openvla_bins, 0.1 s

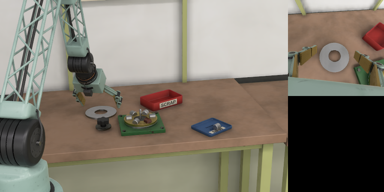R -198 35 2216, 17 50 85, 97 5 -22, 160. Base. Camera 871, -3 -93 -36

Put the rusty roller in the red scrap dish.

134 117 118 131 133 130 232 128 128 128
